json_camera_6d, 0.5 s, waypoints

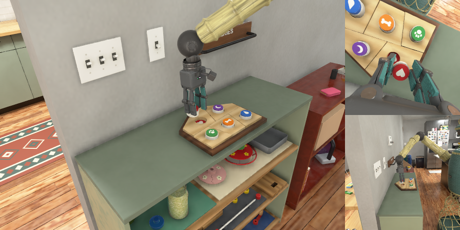R 85 -30 966, 12 88 46, -72 39 -57, 44. Base. Camera 582, -5 -85 -52
{"arm": {"position": [0.085, -0.030, 0.966], "rotation": [0.683, 0.264, -0.681, -0.721, 0.391, -0.571], "gripper": 0.044}, "base": [0.000, 0.000, 0.000]}

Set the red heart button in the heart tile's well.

{"arm": {"position": [0.116, -0.019, 0.986], "rotation": [0.613, 0.321, -0.722, -0.784, 0.360, -0.506], "gripper": 0.040}, "base": [0.000, 0.000, 0.000]}
